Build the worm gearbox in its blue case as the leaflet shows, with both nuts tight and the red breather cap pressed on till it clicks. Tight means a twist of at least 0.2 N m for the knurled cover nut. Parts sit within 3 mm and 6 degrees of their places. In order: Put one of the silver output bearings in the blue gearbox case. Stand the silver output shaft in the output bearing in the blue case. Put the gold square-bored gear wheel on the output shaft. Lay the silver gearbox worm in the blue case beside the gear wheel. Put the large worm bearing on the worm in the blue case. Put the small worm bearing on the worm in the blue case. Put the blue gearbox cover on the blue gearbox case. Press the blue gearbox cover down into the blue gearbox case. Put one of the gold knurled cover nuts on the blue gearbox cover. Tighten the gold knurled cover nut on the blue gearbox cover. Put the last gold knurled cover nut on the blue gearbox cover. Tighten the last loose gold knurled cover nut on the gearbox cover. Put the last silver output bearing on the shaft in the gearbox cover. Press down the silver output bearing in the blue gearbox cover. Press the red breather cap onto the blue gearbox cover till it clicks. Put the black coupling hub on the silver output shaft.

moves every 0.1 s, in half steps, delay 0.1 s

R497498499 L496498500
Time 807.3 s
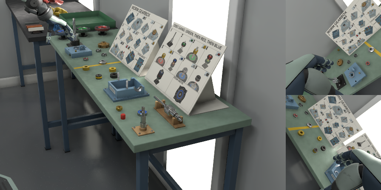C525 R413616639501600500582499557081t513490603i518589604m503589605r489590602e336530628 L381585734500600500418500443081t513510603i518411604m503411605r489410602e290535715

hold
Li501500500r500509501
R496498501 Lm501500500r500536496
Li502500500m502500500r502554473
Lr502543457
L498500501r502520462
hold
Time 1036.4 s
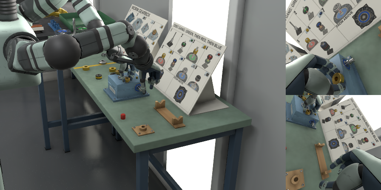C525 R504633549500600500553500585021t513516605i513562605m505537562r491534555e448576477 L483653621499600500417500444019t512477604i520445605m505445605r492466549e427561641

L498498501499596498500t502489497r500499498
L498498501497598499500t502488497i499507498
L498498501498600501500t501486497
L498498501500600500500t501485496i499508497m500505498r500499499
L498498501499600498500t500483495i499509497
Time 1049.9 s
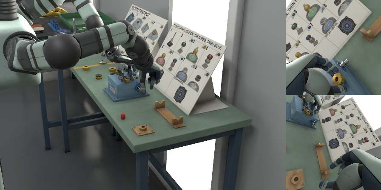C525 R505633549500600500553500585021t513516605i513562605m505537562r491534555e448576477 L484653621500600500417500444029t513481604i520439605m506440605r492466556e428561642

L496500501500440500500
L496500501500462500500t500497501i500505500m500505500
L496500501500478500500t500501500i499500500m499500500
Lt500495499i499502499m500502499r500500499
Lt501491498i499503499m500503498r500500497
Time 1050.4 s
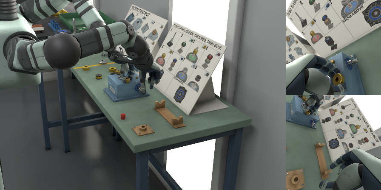C525 R504633549500600500553500585021t513516605i513562605m505537562r491534555e448576477 L483653621500600500440500420023t513480604i520444605m505445605r492466555e430565633

Lt501494499i500503499m500503499
Lt501493499i500504500m500504499
L498498501500504500500t501491498i500505499m500505499r500500498
L498498501502522499500t501489498r500500498
L498498501502546499500t501488497i499506498m500507498r500500498
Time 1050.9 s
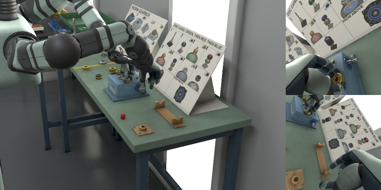C525 R505633549500600500553500585021t513516605i513562605m505537562r491534555e448576477 L483653621500600500435500424020t513478604i520446605m505446605r492466552e430564634

L498498501500572500500t501487497r500500498
L498500501498590501500r500500498
L496500501498598501500i499506499r500500498
L496498501499600498500t501486496r500499498
L498498501499600498500t500485495i499507498m499507497
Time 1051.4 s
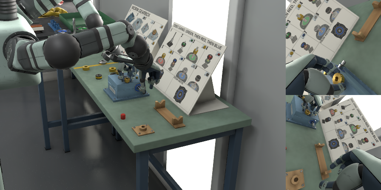C525 R504633549500600500553500585021t513516605i513562605m505537562r491534555e448576477 L483653621500600500400500495019t514478604i520446605m506446605r492466549e422559657

L498498501500598500500t500483495i499508498m499508497
L498498501500600500500r500499499
L498498501499600498500
L499498503499600498500i499508497r500499499
L499500503500600500500e523534498
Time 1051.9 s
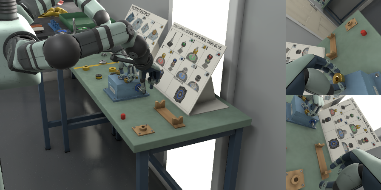C525 R504633549500600500553500585021t513516605i513562605m505537562r491534555e448576477 L483653621501600500435500576018t514477604i520446605m505447605r492465547e418565671

L498500501501600502500
L498498501501600502500t498484495
L499500503500600500500
L499500503500600500500
L499498503501598502500
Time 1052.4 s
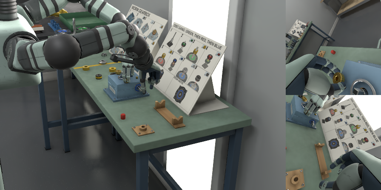C525 R504633549500600500553500585021t513516605i513562605m505537562r491534555e448576477 L483653621501600499523500597018t514477604i521446605m505446605r492464547e428573660

L498500501503596501500t498489497i499507498m500506498
L498500501503580501500t500496499i499502499m500502499
L498498501503560501500t500501500i499500500m500501500
L496498501501538502500i500499500m500500499
Lt500501500
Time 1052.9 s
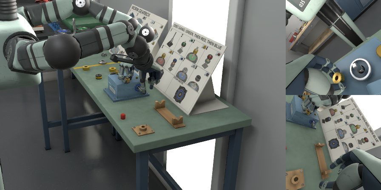C525 R505633549500600500553500585021t513516605i513562605m505537562r491534555e448576477 L484653620500600499577501564021t515478604i520443605m505445606r492464547e436582645

L497500503502484499500t500501500m500499500
L496500501502456499500t500504500i500498500m500497500
L496498501500428500500t500504500i500497500m500496500
L496498501500410500500i500496500
L496498501500404500500t499501500i500498500m500497500r500501502
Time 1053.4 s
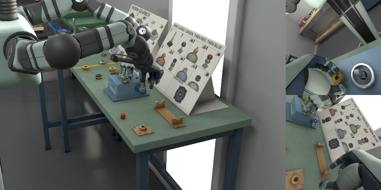C525 R505633549500600500553500585021t513516605i513562605m505537562r491534555e448576477 L484654621500600500539500592028t515481604i521440605m505441605r492464547e431575655

L496496500498402501500r500501504e456470573
L497496499499402498500i499500500m501499500r500502505
L498498501499402498500t499500500r500501505
L498498501499402498500r500501505
L498498501500402500500r500500503
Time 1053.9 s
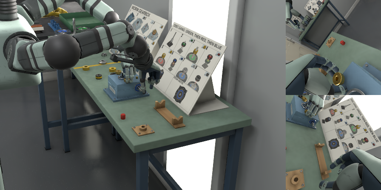C525 R504633549500600500553500585021t513516605i513562605m505537562r491534555e448576477 L483654621500600500450500587030t513482604i520439605m505439605r492466553e419567670

L500498500500402500500r500500502e488482503
L500500500500400500500
L498500501500400500500
L498498501500402500500
L498498501502402499500
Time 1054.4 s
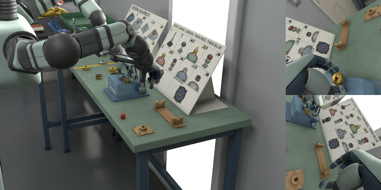C525 R504633549500600500553500585021t513516605i513562605m505537562r491534555e448576477 L483653621499600500401499513030t513482604i520439605m506439605r492466555e420561663

L498500501502400499500
L500498500502400499500
L498498501500404500500t499499500i500502500m500502500e537526402
L496500500500420500500t499496500i500505500m500505500
L496500500500440500500i500505500
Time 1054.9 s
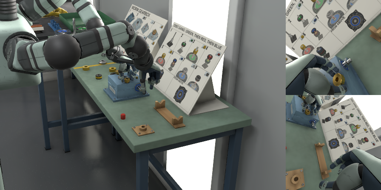C525 R505633549500600500553500585021t513516605i513562605m505537562r491534555e448576477 L483653621500600500426500433027t513481604i520441605m506441605r492466555e429563638

L496500501500462500500t500496500i500505500m500505500
L498500501500478500500t501500500i500501500m500501500
Lt501494499i500503499m500502499r500500499
Lt502487497i499505498m499505498r500500497
Lt502483495i499507498m499507497
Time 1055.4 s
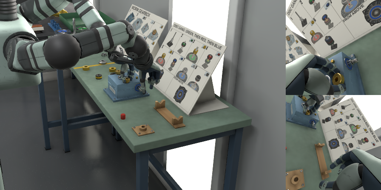C525 R504633549500600500553500585021t513516605i513562605m505537562r491534555e448576477 L483653621500600500440500420020t512478604i520446605m505445605r492466554e430565633

hold
L496498501500504500500t502484495i499508498m500508497r500500498
L496498501500522500500r500500498
L499498503500546500500t502485496r500500498
L499498503499572498500r500500498
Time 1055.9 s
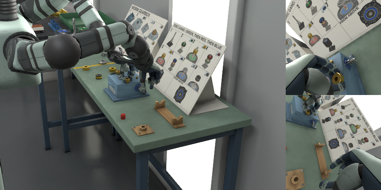C525 R505633549500600500553500585021t513516605i513562605m505537562r491534555e448576477 L483653621499600500427500431018t513477604i520446605m505446605r492466551e429563637

L497498503499590498500
L497498503500598500500t500484495m500506498r500499498
L498498501500598500500e465506608
L498498501499598498500
L499498503497600499500r500499499
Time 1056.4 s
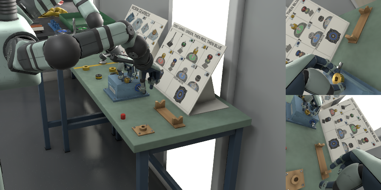C525 R504633549500600500553500585021t513516605i513562605m505537562r491534555e448576477 L483653621500600501401500512018t513477604i520446605m505446605r492465548e420561663

L499498503499600498500
L499498503499600498500
L499498503500600500500r500499499
L499498503500600500500
L499498503500600500500
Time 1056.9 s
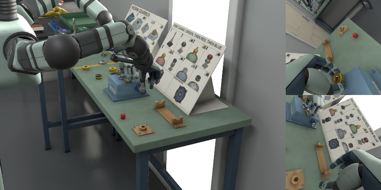C525 R504633549500600500553500585021t513516605i513562605m505537562r491534555e448576477 L483654621500600500450500587018t513477604i520446605m505446605r492464547e419567670

L499498503500600500500
L499498503500600500500t498485495
L499498503500600500500
L499498503500600500500
L499498503501596502500t499489497i499507498m500506498
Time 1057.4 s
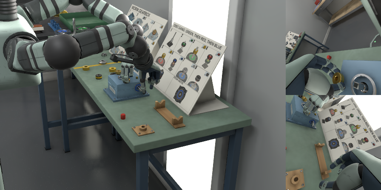C525 R504633549500600500553500585021t513516605i513562605m505537562r491534555e448576477 L483654621501600499540501592018t513476604i520445605m505445605r492464547e431575656

L498498501503580501500t500497499i500502499m500502499
L498498501502560499500t501501500i499500500m500501500
L496498501502538499500t500501500i499500500m500500499
Lt500501500i499500500m500499500
L497498503501486502500t499501500i500500499
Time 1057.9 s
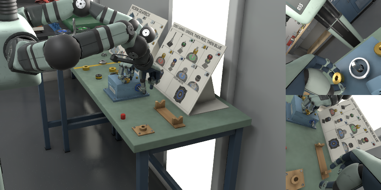C525 R505633549500600500553500585021t513516605i513562605m505537562r491534555e448576477 L484654620500600500578500563022t514478604i520443606m505444605r492464547e436582645

L497498503501456502500t499503500i501498500m500497500
L497498503500432500500t500504500i501497500m500496500
L496498501499416498500t500503500i500497500
L496498500499408498500
L496496500500406500500r500501503e457470572
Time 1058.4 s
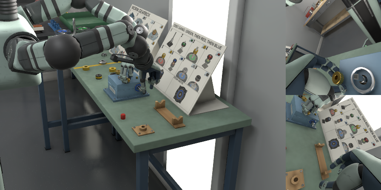C525 R505633549500600500553500585021t513516605i513562605m505537562r491534555e448576477 L484654621500600500525500597029t513481604i520440605m505440605r492464547e429573658

L497496499498408501500r500502505
L498498501499408498500r500502506
L498498501499408498500r500501505
L498498501500408500500
L498498501500408500500r500500502
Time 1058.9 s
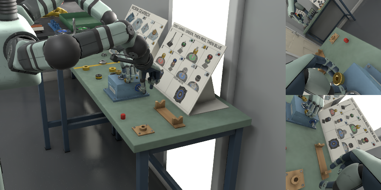C525 R504633549500600500553500585021t513516605i513562605m505537562r491534555e448576477 L483654621499600500442500581030t513482604i520439605m505439605r492466554e418567672

L498498501499406498500
L498500501499406498500t500500501r500500501
L498500501500410500500i500501500m500502500
L500498500500426500500t500496500i500505500m500505500e525486447
L500498500500442500500t500495500
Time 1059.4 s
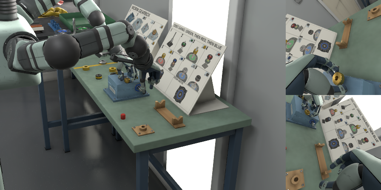C525 R505633549500600500553500585021t513516605i513562605m505537562r491534555e448576477 L483653621500600500401500513027t513481605i520441605m505441605r492466555e420561664

L498500501500462500500t500495500i500505500m501505500
L498498501500480500500t500499500i499500500m500501500
L498498501500490500500t501493498i499502499m500502498r500500499
Lt501487496i499505498m500505497r500500497
Lt502483495i499507498m500507497
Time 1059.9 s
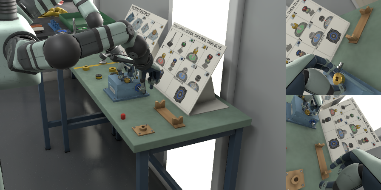C525 R504633549500600500553500585021t513516605i513562605m505537562r491534555e448576477 L483653621500600500400500493021t512478604i519445605m505445604r492466554e422560658

L498498501
L498498501499502498500t502481494i499508498m500508498r500500498
L498498501499512498500t503477492i499510497m499510497r500500498
L498498501502524499500t503476491i499511497r500500498
L498498501500532500500t503475491m500510496r500500498
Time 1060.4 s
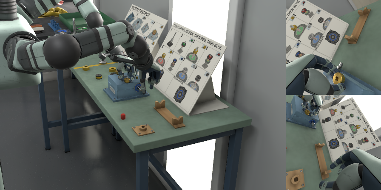C525 R504633549500600500553500585021t513516605i513562605m505537562r491534555e448576477 L483653621500600500400500502018t513477604i519445605m504447605r492466551e421560660

L498498501500536500500t502479493i499510497m500508497r500500498
L498498501500538500500t502477491i499511496m500509496r500500498
L498498501499538498500t501483495i499508498m500506498r500499498
L498498501499538498500
L498498501500536500500t502482494i499509497m500507497e493516526
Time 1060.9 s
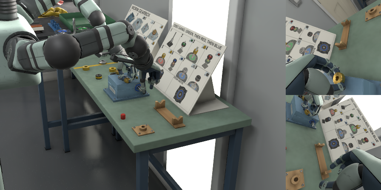C525 R504633549500600500553500585021t513516605i513562605m505537562r491534555e448576477 L483653621501600500407501536018t513477604i520445605m505447605r492465548e418563668

L498498501500536500500i499509497m500506497r500499499
L497498499500538500500t501483495
L497498499500538500500
L497496499500536500500
L496496501500536500500
